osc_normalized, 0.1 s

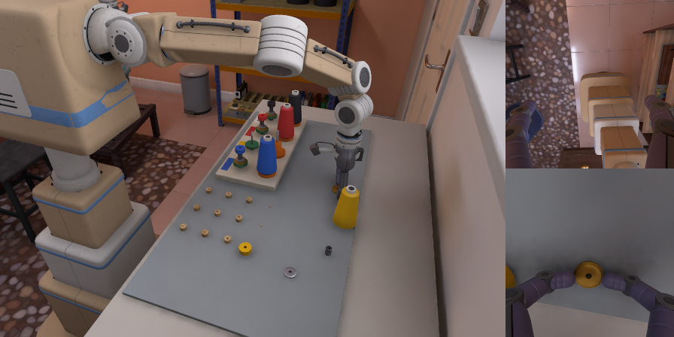R 170 -720 871, 0 0 -100, 98 19 0, 27, tips 0 -24 130, 0 20 130. L 454 133 1057, 0 0 -100, 0 -100 0, 126, tips 0 75 146, 0 -74 147. Base. Camera -581 -748 1480, 75 27 -60, 34 -94 0

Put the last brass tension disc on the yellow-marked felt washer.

[0.005, 0.007, 0.060, 0.000, 0.000, 0.000, 0.80, 0.000, 0.000, 0.000, 0.000, 0.000, 0.000, 0.000, 0.000, 0.000, 0.000, 0.000, 0.000, -1.00, 0.000, 0.000, 0.000, 0.000, 0.000, 0.000, 0.000, 0.000, 0.000]
